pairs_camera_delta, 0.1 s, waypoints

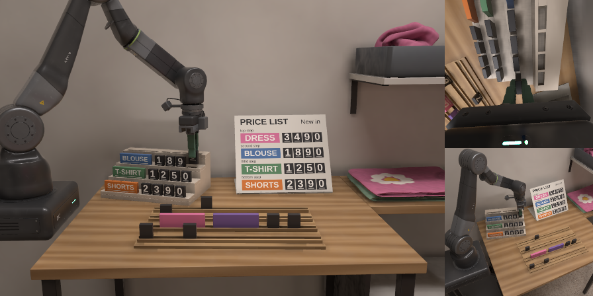R -89 16 1368, 1 98 21, 29 -20 94, 11. Base. Camera 1225, -1 -98 -20

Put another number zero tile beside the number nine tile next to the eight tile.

position x=+0 y=+4 z=+1 rotation rx=+0.2 ry=+0.3 rz=+0.2 grip=-11 | base forward=+0 left=+0 turn_left=-0.1
